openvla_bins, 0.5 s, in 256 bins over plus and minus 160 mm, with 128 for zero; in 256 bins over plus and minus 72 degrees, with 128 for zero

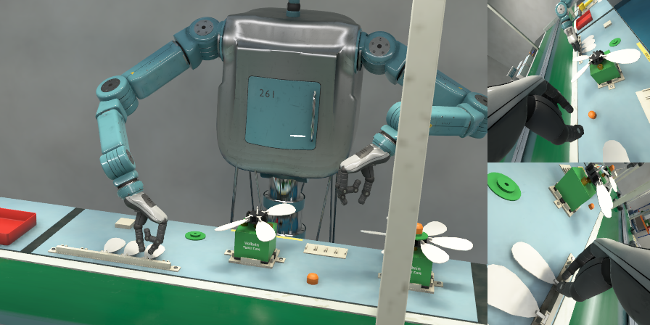R -238 211 1806, -18 97 14, 96 21 -20, 0, tips 15 35 124, 16 58 125, 7 43 74. L 257 86 1730, -5 95 30, 97 -3 25, 16, tips 15 -25 124, 16 -68 125, 7 -44 74. Base. Camera 810, 5 -95 -31

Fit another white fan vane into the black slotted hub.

127 139 131 129 128 128 0 128 127 128 128 129 128 128 128 128 128 128 128 128 128 128 40 128 128 128 128 128 128 128 128 128 128 128 128
